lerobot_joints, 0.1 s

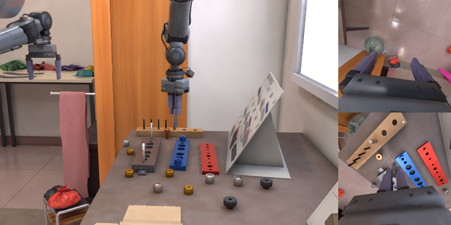R joints 48 80 -80 85 -58 -5 -52, 354 -575 129, 0 -1 -100, -57 -82 0, 15. L joints 26 -13 -42 86 21 -115 25, 457 -76 249, 0 0 -100, 0 100 0, 94. Torso joints 560. Base. Camera -973 -480 466, 97 -5 -25, -5 -100 0
{"right_j1.pos": 48.2, "right_j2.pos": 79.5, "right_j3.pos": -79.8, "right_j4.pos": 84.8, "right_j5.pos": -58.3, "right_j6.pos": -4.6, "right_j7.pos": -51.9, "right_grip.pos": 16, "left_j1.pos": 26.0, "left_j2.pos": -12.9, "left_j3.pos": -42.4, "left_j4.pos": 86.0, "left_j5.pos": 20.5, "left_j6.pos": -115.1, "left_j7.pos": 24.6, "left_grip.pos": 100, "t1.pos": 560.4, "forward.pos": 0.0, "left.pos": 0.0, "turn_left.pos": 0.0}

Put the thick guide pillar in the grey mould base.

{"right_j1.pos": 44.8, "right_j2.pos": 86.5, "right_j3.pos": -80.9, "right_j4.pos": 97.3, "right_j5.pos": -54.4, "right_j6.pos": -7.1, "right_j7.pos": -52.3, "right_grip.pos": 0, "left_j1.pos": 26.0, "left_j2.pos": -12.9, "left_j3.pos": -42.5, "left_j4.pos": 85.9, "left_j5.pos": 20.5, "left_j6.pos": -115.0, "left_j7.pos": 24.7, "left_grip.pos": 100, "t1.pos": 560.4, "forward.pos": -0.1, "left.pos": 0.0, "turn_left.pos": 0.0}
